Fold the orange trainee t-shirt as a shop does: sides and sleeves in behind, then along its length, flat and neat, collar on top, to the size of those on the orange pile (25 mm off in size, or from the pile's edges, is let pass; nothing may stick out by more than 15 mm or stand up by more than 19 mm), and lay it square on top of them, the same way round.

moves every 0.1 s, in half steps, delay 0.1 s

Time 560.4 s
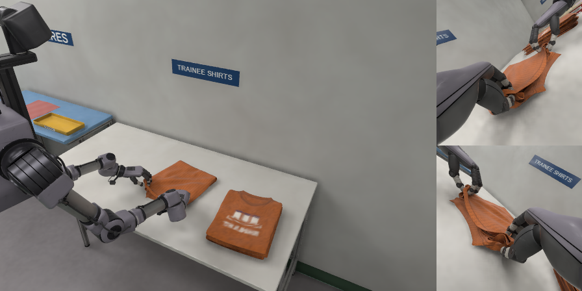C532 R454762540500587548500452587016t515533623i522563624m505566625r488563622l468564609e406699442 L407763575548588508414548485003t516457620i522441623m505437624r488439622l469438610e318701510

Rt500501500i500499500m500498500r500498500l500498500 Lt500501501i500503500r500503500l501502500
Rt501506498i500495499m500496500r500497500l501497500 Ll500502500
Rt501514495i499491498m500495499 Lt500498500i500504500m500502500
R500498500t501515494i499491497m500495498r500497500l501497500 L500498500t501494498i500505499m500503500r500502499
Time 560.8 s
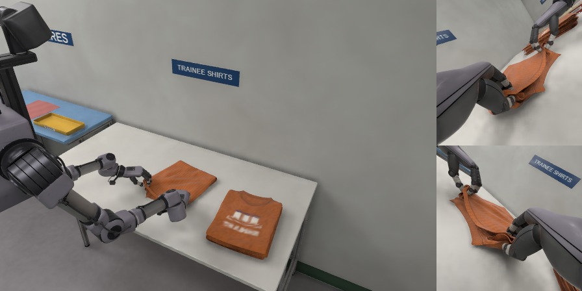C532 R454762540500587548500452587005t516540622i522559624m505561624r488560621l469561609e406699442 L407763575548588508414548485005t516460622i522441624m505438624r488441622l469441610e318701510

Rt502519491i499489496m500494498r500497500l501498500 Lt502484493i499510496m500506498l500501500
Rt502518492 Lt502482493i499512496m500507498r500502500l500502500
R499500498t503519492i499488496l500499500 Lt502481492i499512496r500502500
Rt503520491i499487496m500494498r500499500l500499500 Lt503480491i499513495m500507498
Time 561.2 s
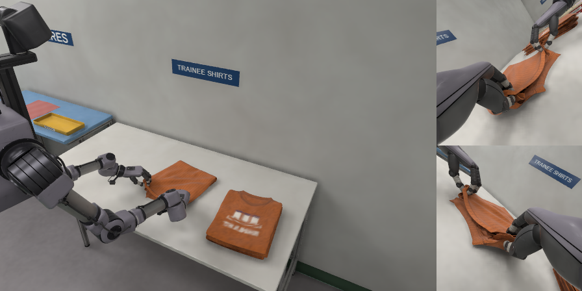C532 R454762540500587548500452587002t516543621i522559624m505560624r488557622l470558609e406699442 L407763575548588508414548485002t516458622i521442625m505440625r488443622l470443610e318701509

Rt503521490i499486495m500493498r500498500l500498500 L497498500t503479490i499515494m500508497r500503500l500502500
Ri499485494m500492497
Rt503522489i499485494r500498500l500498500 Lt503478489i499516494m500508497
hold
Rl500499500 Lr500502499l500501500
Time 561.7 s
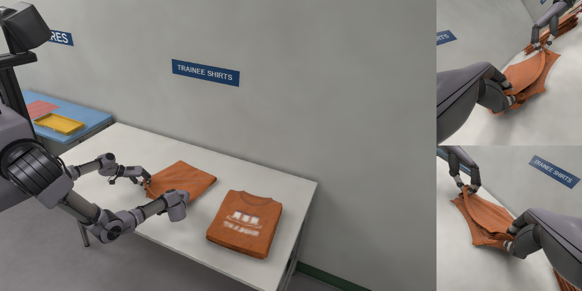C532 R454762540500587548500452587001t516543622i521559625m505559625r489554622l470555609e406699442 L407762575548588508414548485001t516458622i521442625m505441625r489446622l470446610e318701509

Ri499484494m500492497r500499500l500499500 Lt503477489m500508497
hold
Lm500509497
Rt503523489r500499500 Li499517493m500509496r500502500l500501500
Rm500492497l500499500
hold
Ri499484494r500499500 Lr500502499
hold
R500498500t503524488m500491496 L501498502
R501490504497502500500i499483493 L504490502501500502500
R502482509494502499500 L508482504501500504500
R503478510494502499500 L509480505499498506500
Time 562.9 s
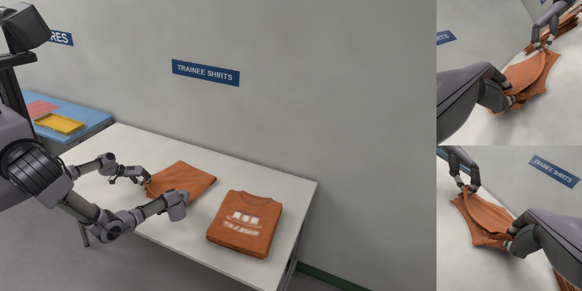C532 R454760540500588547500453588001t516542622i521559625m505559625r489554622l470554609e404699442 L407761575547588508413548485001t516458622i521442625m505441625r489446622l471446610e319701509

R505478509496502501500 L511478507
R504478507496502501500 L511478507499498506500
R505480509494502499500 L509478508
R506478511494502499500 L510476509501498504500
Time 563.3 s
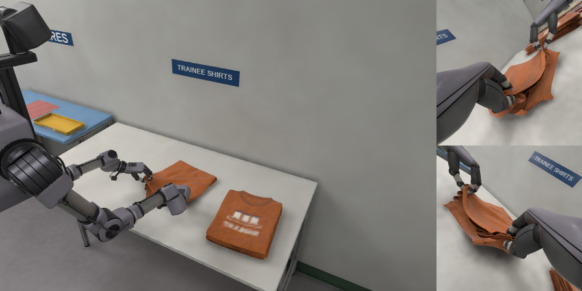C532 R455756542501590544502456590001t516542622i521558625m505559625r489553622l470554609e403699444 L409756576543590509412544483001t516458622i521442625m505441625r489446622l471446610e321701508

R506478513497502500500 L510476509500498503500
R506478513497502500500 L513476510500498503500
R509478514497502500500r500499500 L512478511498498504500
R509476514497502500500 L512476511498498504500
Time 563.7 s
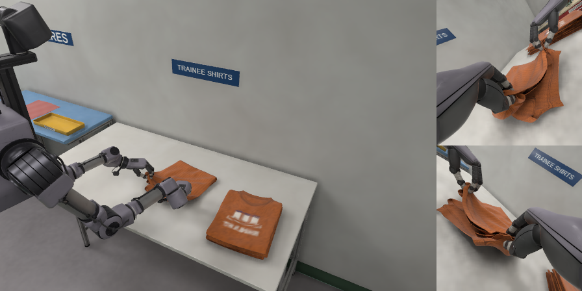C532 R457751545501591542503458591001t516542622i521558625m505559625r489553622l470554609e403698447 L411751578541591509411542482001t516458622i521442625m505441625r489446622l471446610e324700509

R509476514496502501500 L513476513500498503500
R509478514496502501500 L512476511501498504500
R507482512497502500500 L510480509
R505488506 L508488506
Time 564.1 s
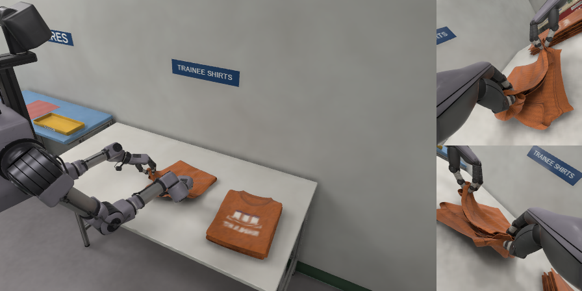C532 R459746547501592539504461592001t515542622i521558625m505559625r489553622l470554609e404697450 L414746581538592509410539481001t515458622i521442625m505441625r489446622l471446610e327698510

L501496502
hold
hold
hold
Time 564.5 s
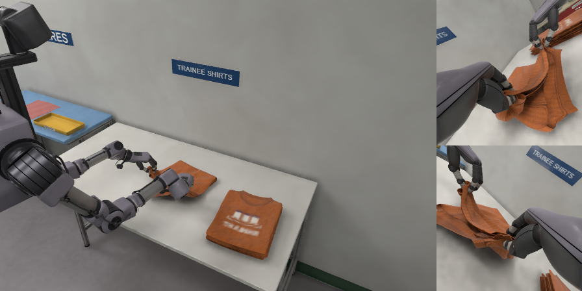C532 R459745548502592539505461592001t515542622i521558625m505559625r489553622l470554609e404696450 L414745581538592509410539481001t515458622i521442625m505441625r489446622l471446610e327698510

hold
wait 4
R498510491 L503510497
R496522483500498500500 L503520495499502498500
R494526477502496499500 L504526492
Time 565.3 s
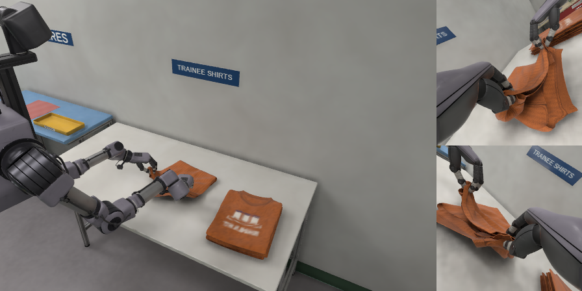C532 R458748546502592539504461592001t515542622i521558625m505559625r489553622l470554609e403697449 L415748581539592508410540481001t516458622i521442625m505441625r489446622l471446610e328698510

R493524480 L502524493
R493524480503498500500 L505524493499502498500
R496526480 L502524493
R496524483 L501522494
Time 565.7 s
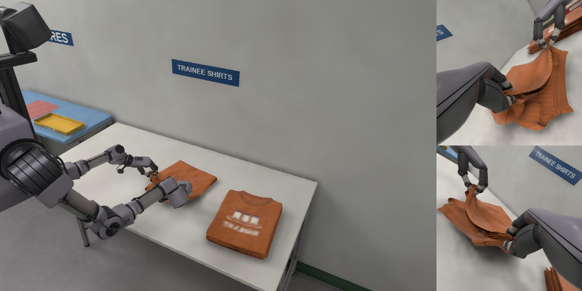C532 R457753542501591540502460591001t516542622i521558625m505559625r489553622l470554609e403699445 L415753579540591508410540482001t516458622i521442625m505441625r489447622l471446610e328697511

R494524484503498500500 L501520494502500499500
R493522485 L499518496
R494522487 L498520494500500497500
R495522488 L498518494
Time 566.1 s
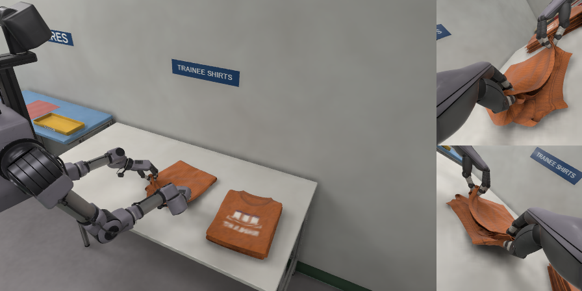C532 R456758538501591542502458591001t516542622i521558625m505559625r489553622l470554609e403700442 L415757578541591508411542482001t516458622i521442625m505441625r489447622l471446610e328697511

R495524488503500500500 L497518497500500497500
R497524487 L497518497
R495522488 L497518497
R496514493 L499510496t502483493i499513495m500507497r500499500l500499500
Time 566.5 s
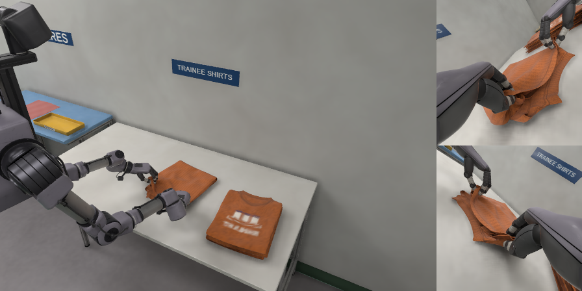C532 R455763536501590543502457590001t516542622i521558625m505559625r489553622l470554609e403701440 L415761577542590508411543482001t516458622i521442625m505441625r489447622l471446610e327697512

R497504497 L500500500t500497499i500505498m500502499r500496500l499495500
L500494500t500509502i500496500m500497500r499493500l498490500
L500492500i500498500m500499500r500495500l499495500
L499492498t500512502i501495500m500496500r499494500l499494500
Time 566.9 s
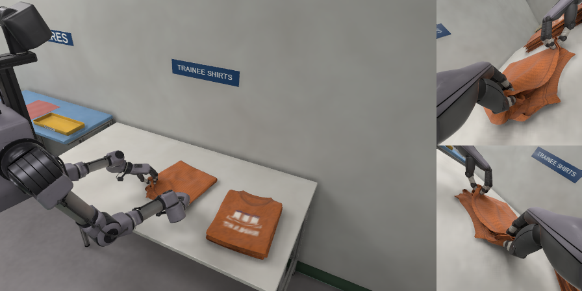C532 R455764536501590543502457590001t516542622i521558625m505559625r489553622l470554609e403701440 L415760577542590508411543482009t515464624i522440625m505439625r488441622l469439610e327698512

L499492498t499505501i500498500m500499500r500497500l500498500
L497490500t500505500i500495500m500496500r500495500l499495500
L497488500t500501500i500498500m500499500r500498500l500498500
L496486498t500504500i500496500m500495500r500495500l499496500
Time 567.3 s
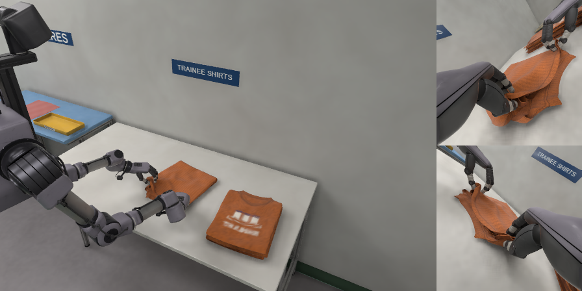C532 R455763536501590543502457590001t516542622i521558625m505559625r489553622l470554609e403701440 L414758577542590508411543482020t515471624i522436625m505436625r488436622l468435610e326698510

L494482499t500501500i500499500m500498500r500498500l500499500
L492482499t500504500i500496500m500495500r500495500l499496500
L490482498t500501500i500498500m500499500r500499500l500499500
L489484496t500505500i500495500m500496500r500496500l499496500
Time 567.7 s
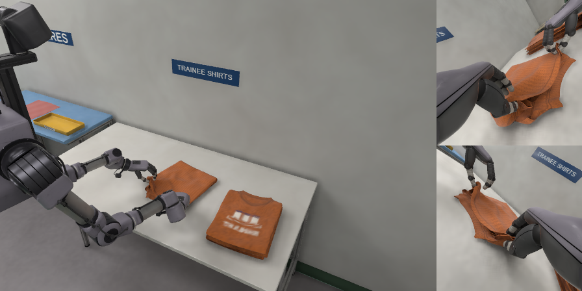C532 R455763536501590543502457590001t516542622i521558625m505559625r489553622l470554609e403701440 L413754577542590508411543482026t515474624i522433625m505432625r487432622l467432610e324700508

L489488496t500507500i501493500m500494500r499494500l499493500
L493494498t500510500i501491500m500490500r499490500l498490500
Lt500509500i501491500m500491500r499491500l498491500
hold
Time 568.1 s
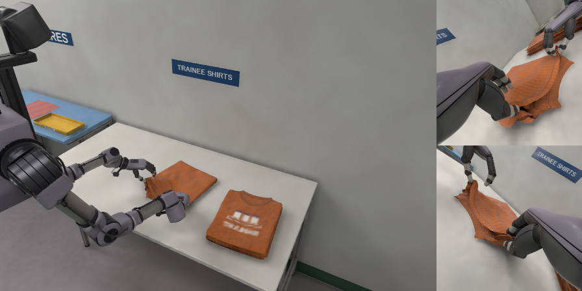C532 R455763536501590543502457590001t516542622i521558625m505559625r489553622l470554609e403701440 L411753576542590508411543482044t515483624i523423625m505423625r487423622l465422610e323700507

hold
hold
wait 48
L492498499t500498500m500501500r500501500l500499500
L482496497502502499500t500499500i500502500l500501500
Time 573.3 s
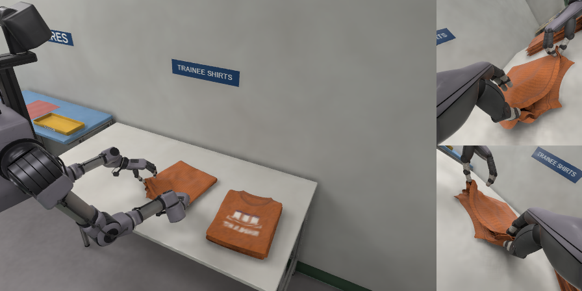C532 R455763536501590543502457590001t516542622i521558625m505559625r489553622l470554609e403701440 L411752576542590508411543482049t515485624i523421625m505421625r486421622l465420610e323701507

L476498496
L479500497t500501500i500501500
L482498497499500498500
L479498497i500499500m500499500r500499500l500499500
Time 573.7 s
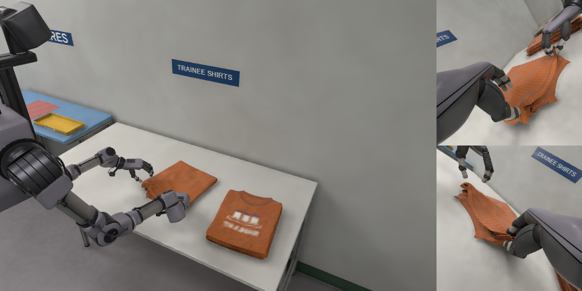C532 R455763536501590543502457590001t516542622i521558625m505559625r489553622l470554609e403701440 L406752576543590508412544483048t515485624i523422625m505422625r486421622l465421610e318702505

L476500496t500501500
L479498497
hold
hold
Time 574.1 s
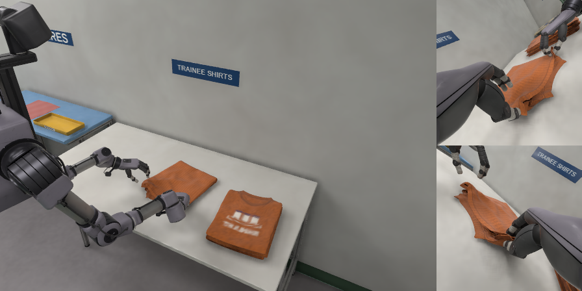C532 R455763536501590543502457590001t516542622i521558625m505559625r489553622l470554609e403701440 L402751575543590508412544483049t515485624i523421625m505421625r486421622l465420610e315703504

L500500500
hold
hold
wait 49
L514498504498498507500
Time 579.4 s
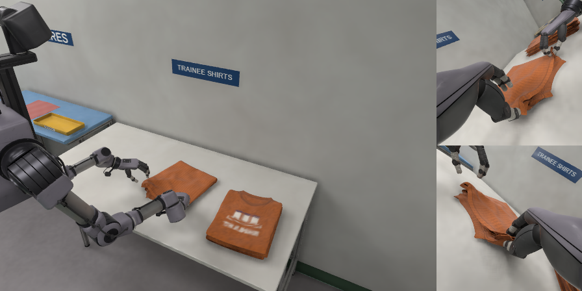C532 R455763536501590543502457590001t516542622i521558625m505559625r489553622l470554609e403701440 L402751575543590508412544483049t515485624i523421625m505421625r486421622l465420610e315703504

L526496510497494515500
L535494510497492518500
L532498510497492518500
L528500508497492518500
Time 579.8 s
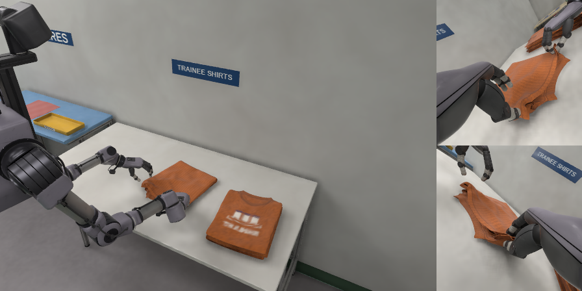C532 R455763536501590543502457590001t516542622i521558625m505559625r489553622l470554609e403701440 L407751577533594507409534478049t515485624i523421625m505421625r486421622l465420610e324700505

L530502508497494518500
L532504507497498518500
L530510508498504520500
L530514508498506520500
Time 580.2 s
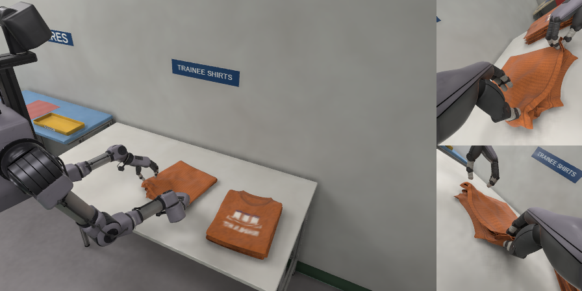C532 R455763536501590543502457590001t516542622i521558625m505559625r489553622l470554609e403701440 L413752578520598506405521475049t515485624i523421625m505421625r486421622l465420610e335695509

L530514508498506520500
L529514507498506520500
L525516505497508518500
L517516504497504513500
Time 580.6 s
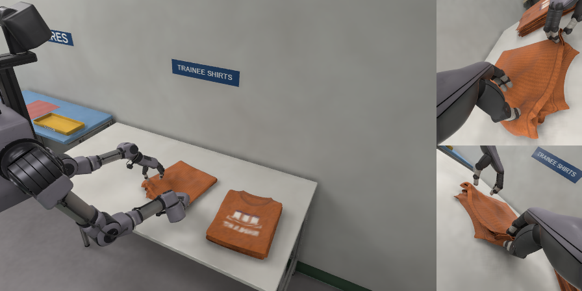C532 R455763536501590543502457590001t516542622i521558625m505559625r489553622l470554609e403701440 L419756580506600503402506480049t515485624i523421625m505421625r486421622l465420610e344686517

L508514504
L502516499
L502518499
L500518500
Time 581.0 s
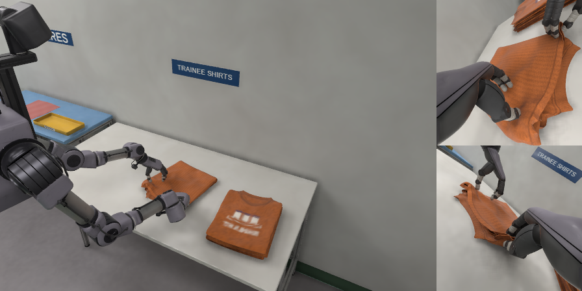C532 R455763536501590543502457590001t516542622i521558625m505559625r489553622l470554609e403701440 L420759580502600502402502481049t515485624i523421625m505421625r486421622l465420610e347682520

L498514501
L498508501
L500504500
hold
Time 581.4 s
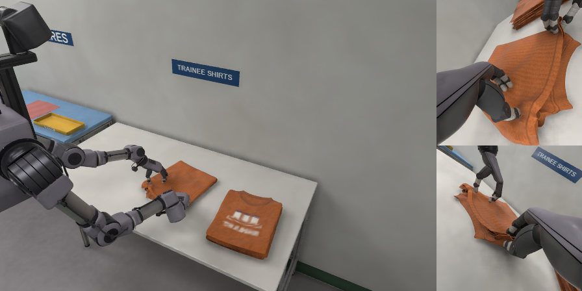C532 R455763536501590543502457590001t516542622i521558625m505559625r489553622l470554609e403701440 L420762580502600502402502481049t515485624i523421625m505421625r486421622l465420610e348681521

hold
hold
L500504500
L502510499
L500512500
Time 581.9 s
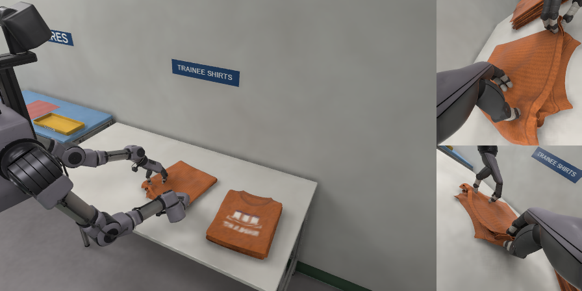C532 R455763536501590543502457590001t516542622i521558625m505559625r489553622l470554609e403701440 L420763580502600502402502481049t515485624i523421625m505421625r486421622l465420610e348680522

L500514500
L500512500
L500512500
hold
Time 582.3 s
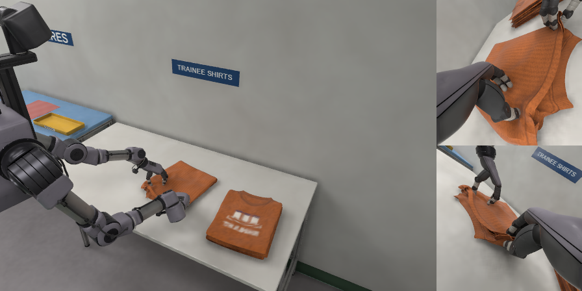C532 R455763536501590543502457590001t516542622i521558625m505559625r489553622l470554609e403701440 L421765580502600502402502481050t515486624i523421625m505421625r486421622l465420610e350676525

hold
hold
L497504497
hold
hold
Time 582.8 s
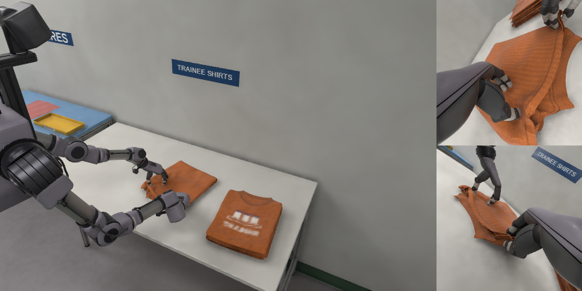C532 R455763536501590543502457590001t516542622i521558625m505559625r489553622l470554609e403701440 L421765581502600502402502480050t515486624i523421625m505421625r486421622l465420610e350676525

L499506498t499500500
hold
Lm500499500
hold
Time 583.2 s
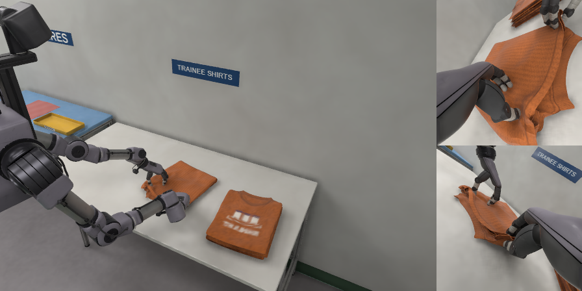C532 R455763536501590543502457590001t516542622i521558625m505559625r489553622l470554609e403701440 L421765581502600502402502480050t515486624i523421625m505421625r486421622l465420610e351675526

hold
Li500499501
hold
Lm500499501
Lt499499500
B499499501
B492495504
B482487510
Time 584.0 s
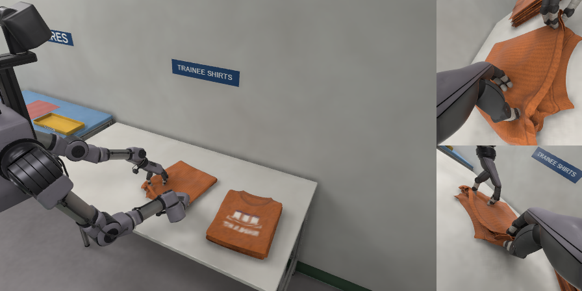C532 R454763536501590543501457590001t516542622i521558625m505559625r489553622l470554609e403701439 L420765581502600503402502480050t515485624i523421626m505420626r486421622l465420610e350675525

R498502494500500500500 B471479516
Lt500501501 B462472521
Lm500501500 B455467525
Lt501502500m500501499 B452465527
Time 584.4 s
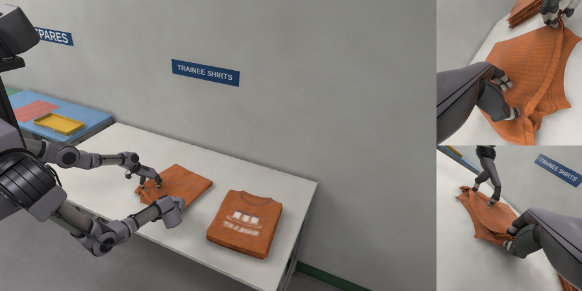C532 R447763523498590543496457590001t516542622i521558625m505559625r489553622l470554609e402701424 L411765566502600503403502474049t513484625i523420626m505420626r486421622l465420610e344675507

Lt502503500 B450463528
R499502496 Lm500501499 B452465527
B457468525
Lt502503500i500501499 B464473521
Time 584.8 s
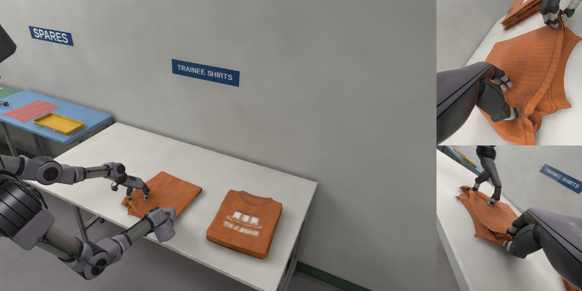C532 R439764506495590542489457590001t516542622i521558625m505559625r489553622l470554609e402701404 L399765546502600503406502467049t514484624i523420626m505421625r486421622l465420610e338675482

Lt502504500 B472480516
B482488510
hold
Lm500500501
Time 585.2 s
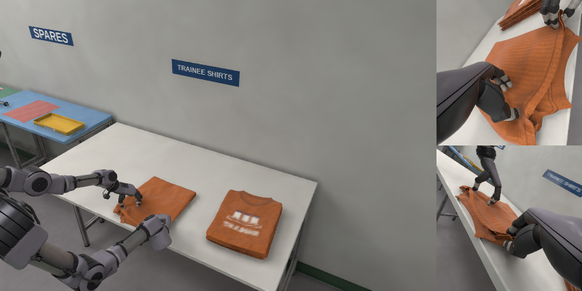C532 R436764499493590542486457589001t516542622i521558625m505559625r489553622l470554609e403701396 L395765538501600503407502463049t515485624i523421625m505421625r486421622l465420610e336675471

Lt502504501
hold
hold
Lt499502500
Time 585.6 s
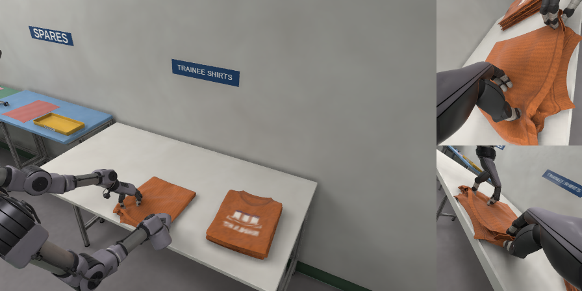C532 R436763500493590542486457589001t516543622i521558625m505559625r489553622l470554609e403701397 L395765538501600503407502464050t516486625i523421625m505421625r486421622l465420610e336675472

Lm500499500
hold
Lt499501500
Lt498501500m500499500
L500498500
R500502496 L500490500
R500504496t503523489i499484494 L499482498
R501502493t502516494i499488496m500494498r500501500l500501500 L498480497
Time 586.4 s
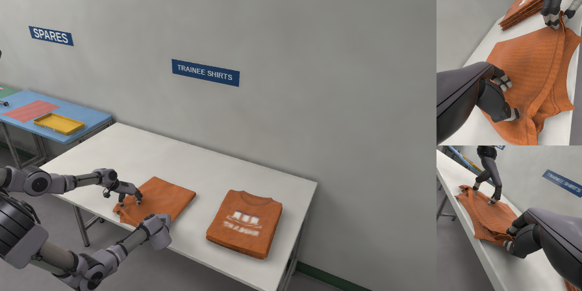C532 R436764500493590542486457589001t516542622i521558625m505559625r489553622l470554609e403701396 L395764538501600503407502464051t515487625i523421625m505420625r486421622l465420610e334678469

R501500493t500501500i500496499m500498500r500505500l499505500 L500478500t500499500
R502496495t499490502i500503500m500504500r499510500 L497476499
R502496492t499492502i500501500m500501500r500505499l499505500 L494476497r500501500
R500496488t499489501i500504500m500504500r499505500l499506500 L484478493502500495500m500501500r500501500
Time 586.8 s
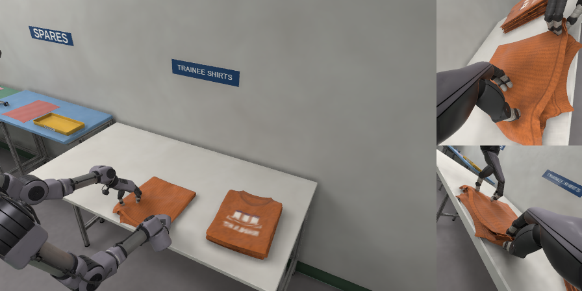C532 R437763498493590543486457589007t515538624i522559625m505560625r488559622l470559609e403701394 L395759538501600503407502464051t514486625i523421625m505420625r486421622l465420610e333683464

R500496488t500496500i500501500m500501500r500501500l499503500 L477476492504498486500t501499500
R501496486t500496500i500504500m500504500r500504500l499505500 L469476490505498484500l500501500
R503494485t501500500i500501500m500501500r500502500l500501500 L468476488503498485500
R504490482t500497500i500504500m500504500r500505500l499504500 L471478489503498485500t500499500
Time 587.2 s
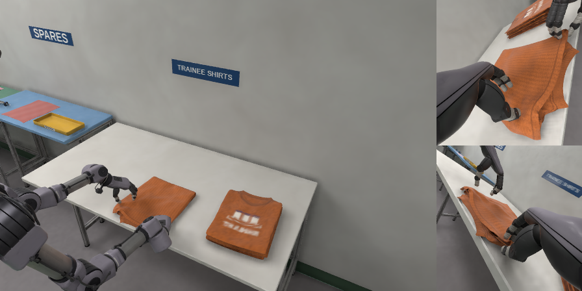C532 R437762495493590542486457589017t515531624i522562625m505563625r488563622l468564609e402703391 L390753536511599506408512463049t515486625i523421625m505421625r486421622l465420610e325692456

R504486482t500499500i500502500m500501500r500502500l500501500 L471482489504500486500
R501480481t500495500i500505500m500504500r500504500l499504500 L473488490505502488500
R502474483t500499500i500501500m500501500r500501500l500501500 L476494490503502489500
R501470493t500496500i500504500m500504500r500504500l499504500 L478498490502504492500
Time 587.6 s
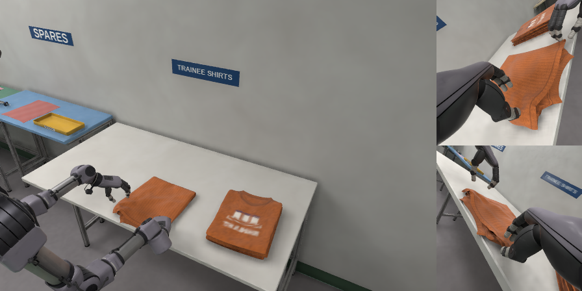C532 R437758491493590542486457589024t515528624i522566625m505566625r487567622l468567609e401704386 L384750534520598509410522463049t515485625i523421625m505421625r486421622l465421610e318698451

R500466500t500494500i501506500m500506500r499506500l499506500 L481500490502506492500
R499466510t500490500i501510500m500510500r499509500l498509500 L481500490502504492500
R498474513t500490500i501509500m500509500r499509500l498509500 L482500492502504492500
R499484510m500506500 L490500494
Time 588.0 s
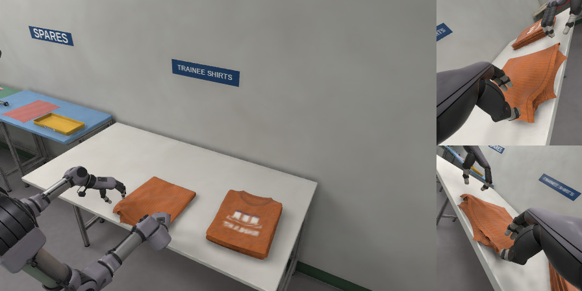C532 R437752492493590542486457589039t515520624i523574625m505574625r487574622l466575610e400704386 L380749532526596510410528467049t515485625i523421625m505421625r486421622l465421610e312700448

hold
Ri500501500
hold
R501502502500498500500t500501500i500499500m500499500r500499500l500499500 L498502501r500499500
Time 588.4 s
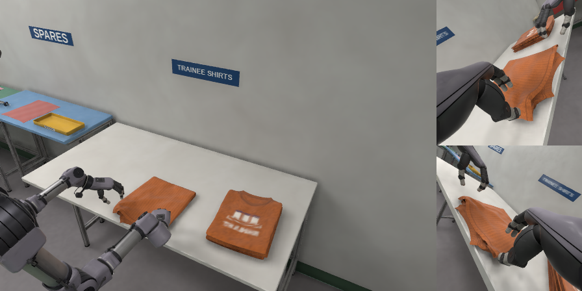C532 R437750492493590542486457589048t515515624i523578625m505578625r486578622l465579609e400704386 L379749531528596510410529468049t515485625i523421625m505421625r486421622l465421610e311701448

R504508507497490499500 L497510499501506497500
R505512513492480498500 L496518498502512496500
R507514517492476498500t500501500i500499500r500499500l500499500 L496520500502514496500
R507514517492476498500 L496520500502512495500t500501500m500499500l500499500
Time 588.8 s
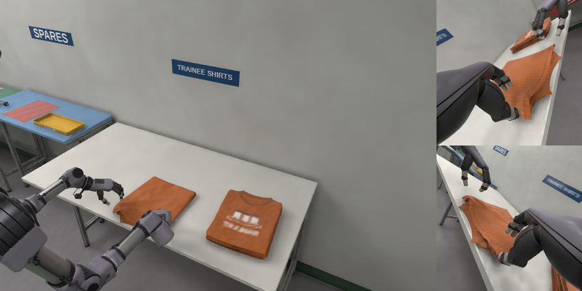C532 R438752494490592538476460589046t515516624i523577625m505577625r486578622l465578609e405702392 L379752531530595509409531473049t515485625i523421625m505421625r486421622l465421610e309700451

R507514512492476498500m500499500 L495520498500512496500
R504514511492480498500 L496520498500512496500
R505514509495488498500 L498516501
R501514506 L498516501
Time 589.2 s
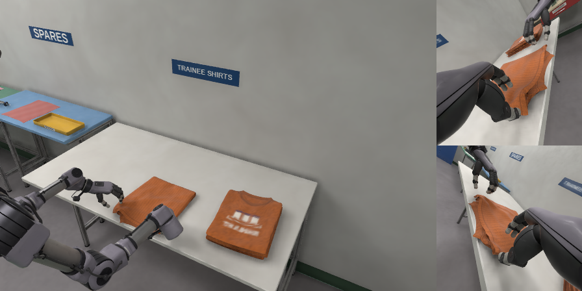C532 R439756497486594532462466586045t515517624i523577625m505576625r487577622l466577609e411697401 L378756531534594507408534481050t515486625i523421625m505420625r486421622l465420610e308699454

R500514500 L501516497
R500514500 L501516497
R501514502 L502516499
R501514502 L503516501
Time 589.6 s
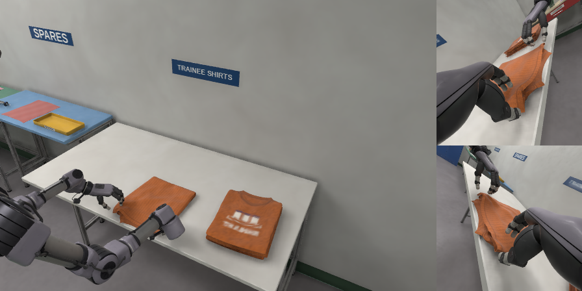C532 R439759497486594531461466586045t515517624i523577625m505576625r487577622l466577609e412696402 L378760530534594507408534481050t515486625i523421625m505420625r486421622l465420610e308699455

R498514501 L503516501
R498514501 L500514500
L500508500
R500502500
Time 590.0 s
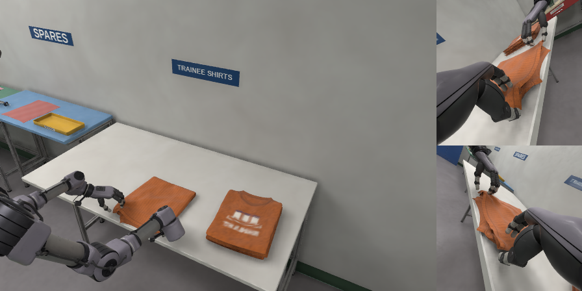C532 R439762498486594531461466586045t515517624i523577625m505576625r487577622l466577609e413695403 L378763531534594507408534481050t515486625i523421625m505420625r486421622l465420610e309698457

hold
hold
R500504500491500496500 L500502500500502500500
R499506503484500493500 L502506499
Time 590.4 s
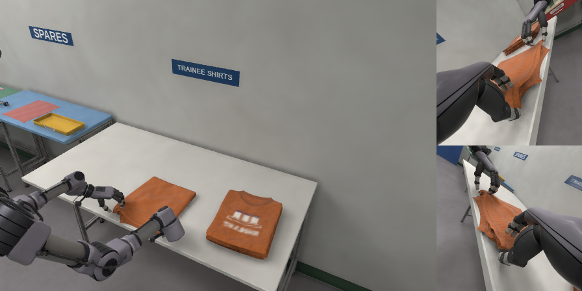C532 R439762497487595529461469586045t515517624i523577625m505576625r487577622l466577609e412695404 L379763530534594507408535482050t515486625i523421625m505420625r486421622l465420610e309698457

R498504505481500490500 L500506500
R499504503481500490500t500502500i500498500m500498500r500498500l500499500 L500504500501500502500t500498500i500501501m500502500r500502500
R498502501t500503500m500499500l500498500 L500504500t500497500m500501500r500504500l501503500
Rt501510498i500495499m500497499r500496500l501496500 L500504500t500489499i500505500m500503500r501506500l501506500
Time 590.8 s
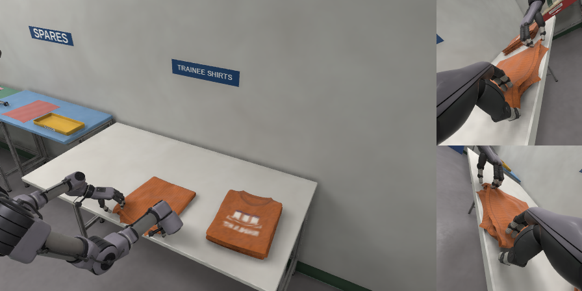C532 R439763498492598517459481589042t515518624i523575625m505575625r487576622l466576609e410694408 L379764531533594507408534482048t515484625i523422626m505421625r486422622l465421610e309698457

R500500500501500502500t500502500i500497500m500497500l500498500 Lt500498500i500503500m500503500r500502500l500501500
Rt500502500m500499500r500496500l501496500 L500502500t500495499i500504499r500503500l500502500
R500498500503500501500t500509499i500495500m500497500r500497500 Lt501485497i499510498m500506499r500505500l501504500
Rt500501500i500498500m500498500r500497500 Lt502473492i499515497m500508498l501507500
